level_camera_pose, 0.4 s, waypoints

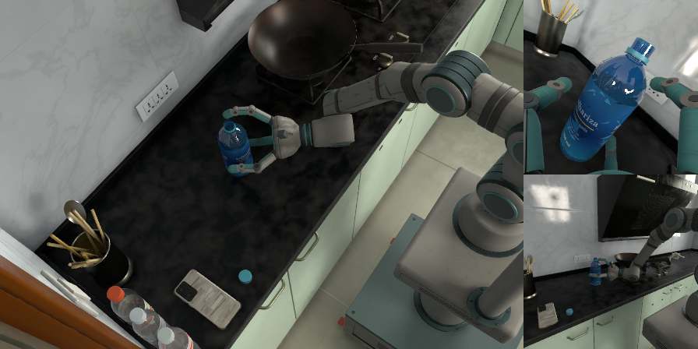R -193 1142 772, -100 5 -3, -3 -1 100, 145, tips 0 -82 179, 72 41 179, -72 42 179. Camera 2047, -9 86 50, 99 10 0
R452785443400505497497499600145t500500500i500500500m500500500

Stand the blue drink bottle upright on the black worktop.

R451786443400503497497500600145t500502500i499500500m501500500
